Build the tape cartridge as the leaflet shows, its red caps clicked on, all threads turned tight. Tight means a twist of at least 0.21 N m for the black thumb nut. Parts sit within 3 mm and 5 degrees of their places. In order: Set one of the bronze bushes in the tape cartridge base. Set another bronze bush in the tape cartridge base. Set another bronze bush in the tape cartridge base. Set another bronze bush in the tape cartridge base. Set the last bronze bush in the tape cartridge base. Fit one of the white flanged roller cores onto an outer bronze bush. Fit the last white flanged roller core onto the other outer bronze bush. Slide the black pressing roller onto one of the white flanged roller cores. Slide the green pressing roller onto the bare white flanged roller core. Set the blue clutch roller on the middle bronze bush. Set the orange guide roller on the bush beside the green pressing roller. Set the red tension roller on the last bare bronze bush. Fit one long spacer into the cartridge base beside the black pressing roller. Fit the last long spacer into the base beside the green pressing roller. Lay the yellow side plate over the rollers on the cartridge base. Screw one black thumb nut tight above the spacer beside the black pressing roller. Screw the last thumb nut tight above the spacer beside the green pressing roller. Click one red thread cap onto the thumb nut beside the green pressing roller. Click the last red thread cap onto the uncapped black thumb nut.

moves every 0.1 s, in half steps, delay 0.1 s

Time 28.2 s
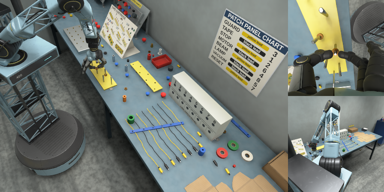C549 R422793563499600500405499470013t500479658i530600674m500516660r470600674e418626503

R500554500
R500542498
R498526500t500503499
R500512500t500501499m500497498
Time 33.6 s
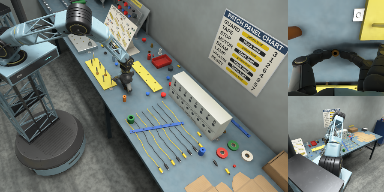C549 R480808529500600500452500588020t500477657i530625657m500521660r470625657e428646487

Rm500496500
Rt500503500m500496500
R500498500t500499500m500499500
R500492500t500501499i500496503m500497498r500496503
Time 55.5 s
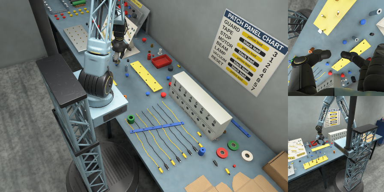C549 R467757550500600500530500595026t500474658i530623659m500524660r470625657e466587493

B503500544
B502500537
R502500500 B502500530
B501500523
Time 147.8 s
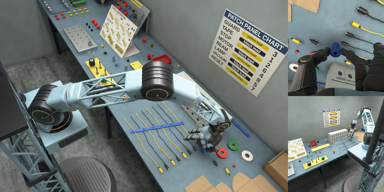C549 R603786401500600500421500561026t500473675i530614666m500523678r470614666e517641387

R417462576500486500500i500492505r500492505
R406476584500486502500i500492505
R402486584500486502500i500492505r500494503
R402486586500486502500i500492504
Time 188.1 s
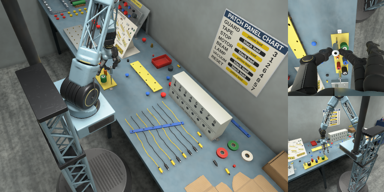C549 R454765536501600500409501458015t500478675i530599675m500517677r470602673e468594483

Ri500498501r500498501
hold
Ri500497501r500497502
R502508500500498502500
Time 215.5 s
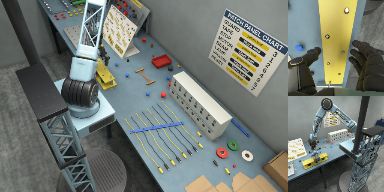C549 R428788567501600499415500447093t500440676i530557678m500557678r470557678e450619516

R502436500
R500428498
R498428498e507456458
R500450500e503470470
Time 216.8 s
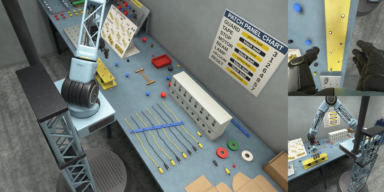C549 R428771567501600499415500447107t500434677i530571679m500564680r470571679e453608506

Rt500488498i500527484r500528484
Rt500493498i500514489
Rt500497499r500506495
R500498500t500498499m500500499
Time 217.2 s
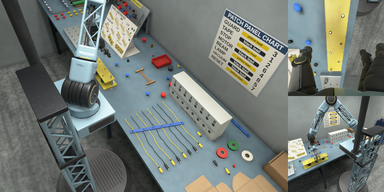C549 R428771567501600499415500447152t500410677i530622659m500590678r470623659e453608506

R500498504t500504500m500496500
R500498510502500502500t500507500i500501500m500493500
R502498512502502502500t500510499m500490500
R502498514t500510499m500490500
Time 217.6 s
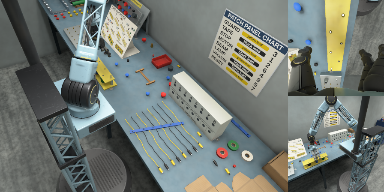C549 R428771568501600500415500447151t500412677i530625656m500586678r470624657e453608506

R500498518500502500500t500509500m500489500
R500498526500504500500t500508500m500489500
R501498530500506500500t500507500m500489500
R501496532t500506500m500489500
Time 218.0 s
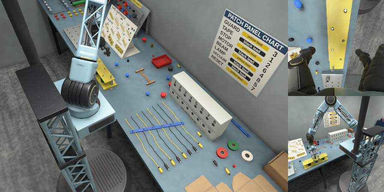C549 R428771571500600500415500448129t500422676i530625657m500575678r470624657e454610507

R501496538500504500500t500507500m500489500
R501498544500506500500t500507500m500489500
R501500550500508500500t500508500m500488500
R501500552500508500500t500508500m500488500
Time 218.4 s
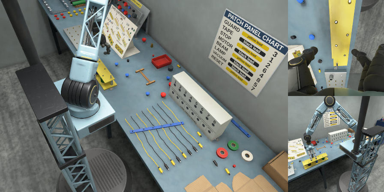C549 R429770580500600500412500452106t500430676i530625657m500560678r470624657e454613510

R501500552502508500500t500509500m500488500
R503500554502508500500t500509500m500489500
R503500554502508500500t500509500m500488500
R501502554500508500500t500509500m500488500
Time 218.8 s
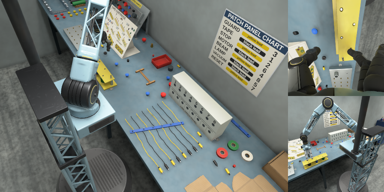C549 R429770591500600500410500457084t500439676i530625657m500546678r470624657e454618515

R501502554500506500500t500509500m500488500
R501502554500506500500t500509500m500495500
R503502554502508500500t500510500m500495500
R503504554502508500500t500511500m500498500
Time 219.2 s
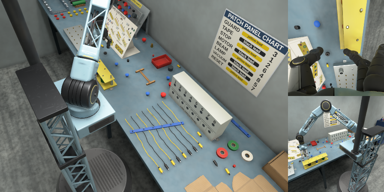C549 R430770602500600499408499462061t500448677i530625657m500533678r470624657e454625520

R503508554502508500500t500512500
R501514552500508500500t500512499
R501522546500506500500t500502499m500496499
R501530544502506500500t500502500m500499500
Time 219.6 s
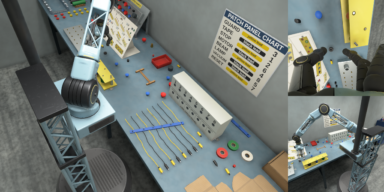C549 R430772613500600499406499467047t500460676i530625657m500531678r470624657e453633525

R501534542502506498500t500503500
R501536540502506498500t500504499m500497499
R499534538502506500500t500501500m500501500
R501532534t500503500
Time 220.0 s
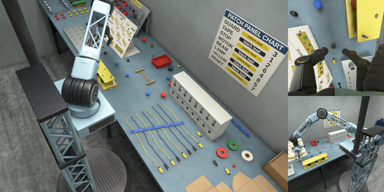C549 R430779622500600499404500471042t500464676i530625657m500530678r470624657e451643531

R501528530502504500500
R502528526502504500500
R500524518
R502524508
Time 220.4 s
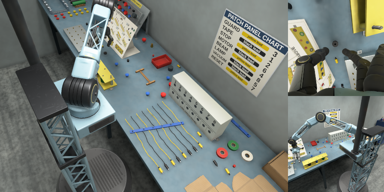C549 R431785629500600500403500474041t500466676i530625657m500530678r470624657e450652535

R502518502
R502518498500500500500
R500516498
R500514498
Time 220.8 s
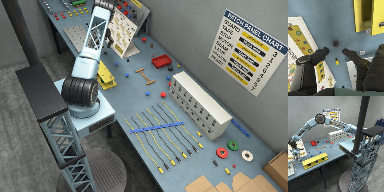C549 R431790630500600500403500475040t500467676i530625657m500530678r470624657e450656536

R500510500
R502508500
R500506500
hold
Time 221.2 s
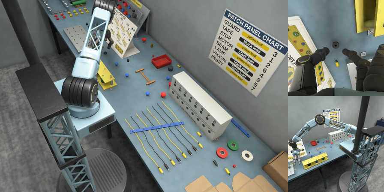C549 R431792630500600500403500475040t500467676i530625657m500530678r470624657e450658537

hold
hold
R500514500
R500532500
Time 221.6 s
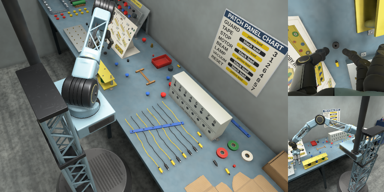C549 R431793630500600500403500475040t500467676i530625657m500530678r470624657e450658537

R500548498
R500552500t500502500m500499500
R500540498t500505500m500495500
R500524498t500505500
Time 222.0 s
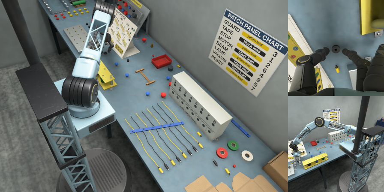C549 R431802630500600500403500475039t500467676i530625657m500530678r470624657e449664539

R500506500t500505500m500495500
Rt500505500m500495500
Rt500505500m500495500
Rt500505500m500495500
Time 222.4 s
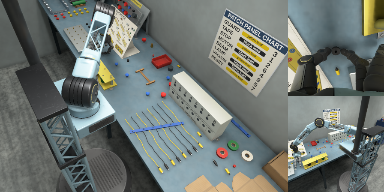C549 R431804630500600500403500475028t500473676i530625657m500524678r470624657e449666540

Rt500505500m500495500
Rt500502499m500496499
Rt500505498i500497503m500491497r500495505
Rt500509496i500492507m500485494r500493506
Ri500491508r500493506
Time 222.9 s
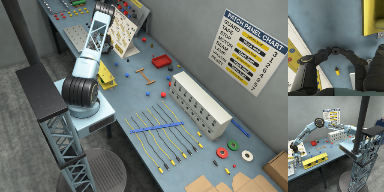C549 R431804630500600500403500475023t500475676i530624658m500522678r470623659e449666540

R500494500t500510497i500491507m500485495r500492506
R500484500i500491507r500492506
R500470500i500492505r500492506
R500456500i500492505r500492505e492468492
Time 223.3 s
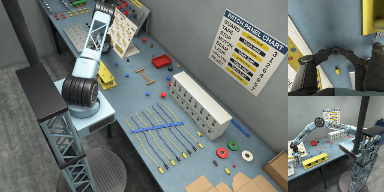C549 R431803630500600500403500475022t500475675i530614666m500521678r470614665e449665539

R500442500i500495503r500492505e492458488
R496432500500496498500i500493504r500493504e494454486
R474428506500478498500i500493504r500493504
R448428507500454500500
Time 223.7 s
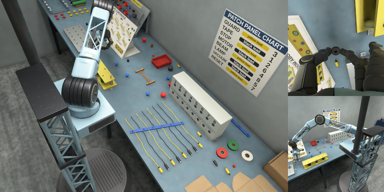C549 R430792630500600500403500474022t500476675i530606671m500521678r470605671e448657537

R430436495498440500500i500496502r500495502
R432444475498436500500
R445456453500434500500i500497501r500497501
R457468437500434500500r500496502
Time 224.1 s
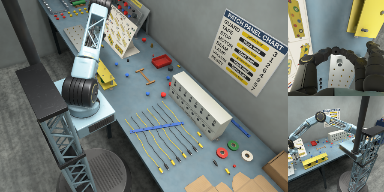C549 R418779629500600500420500440022t500476675i530600674m500521678r470599675e446650535

R469476427500434500500i500497501
R475480426498434502500i500497501
R485488428498438502500
R491496434498444500500
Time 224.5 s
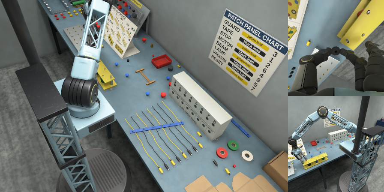C549 R410773613500600500462500407022t500476675i530596676m500521678r470595676e450638529

R495506448500456500500
R493510462498468500500
R498508478498484500500
hold
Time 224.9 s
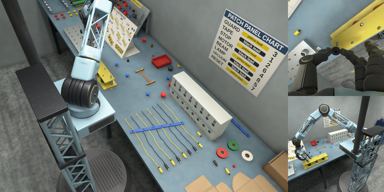C549 R409774604501600500491500400022t500476675i530595676m500521678r470595676e454633525

hold
hold
R512502500500500502500
R520506498
R518508496
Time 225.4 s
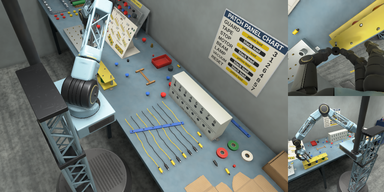C549 R409774603500600500492500400022t500476675i530595676m500521678r470595677e455633525

R508508498
R500508500
R500508500
R502512500
